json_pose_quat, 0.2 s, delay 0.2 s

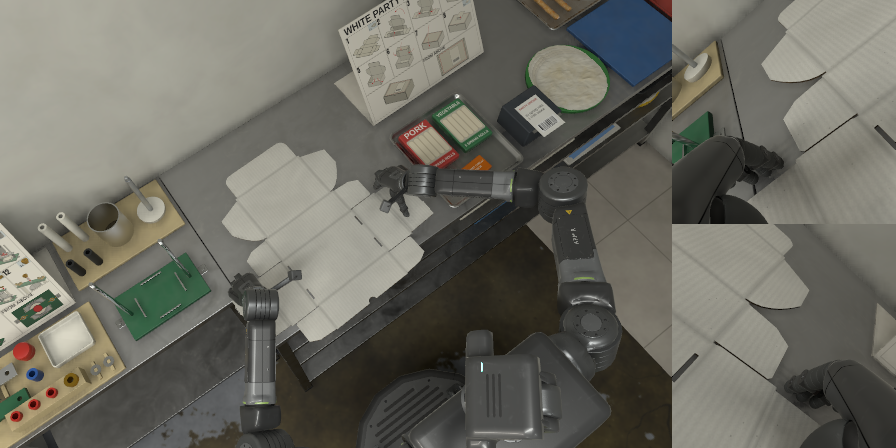R 576 -235 840, -10 0 -100, 99 5 -10, 96, tips 15 -12 123, 21 106 124, 4 106 125, -13 107 122, -28 104 102. L 554 199 840, -10 0 -100, -99 -5 10, 96, tips 15 12 123, 21 -106 124, 4 -108 125, -13 -107 122, -28 -104 102. Base. Camera 52 235 2261, 36 -20 -91, -58 -81 -5
{"right": {"position": [0.576, -0.235, 0.840], "rotation": [0.035, -0.689, -0.723, 0.036], "gripper": 0.096, "thumb": [0.015, -0.012, 0.123], "index": [0.021, 0.106, 0.124], "middle": [0.004, 0.106, 0.125], "ring": [-0.013, 0.107, 0.122], "little": [-0.028, 0.104, 0.102]}, "left": {"position": [0.554, 0.199, 0.840], "rotation": [0.035, 0.724, -0.689, -0.033], "gripper": 0.096, "thumb": [0.015, 0.012, 0.123], "index": [0.021, -0.106, 0.124], "middle": [0.004, -0.108, 0.125], "ring": [-0.013, -0.107, 0.122], "little": [-0.028, -0.104, 0.102]}, "base": [0.000, 0.000, 0.000]}

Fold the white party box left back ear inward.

{"right": {"position": [0.541, -0.232, 0.838], "rotation": [0.038, -0.694, -0.718, 0.040], "middle": [0.004, 0.107, 0.125]}, "left": {"position": [0.526, 0.202, 0.839], "rotation": [0.039, 0.718, -0.693, -0.037], "middle": [0.004, -0.106, 0.125]}}
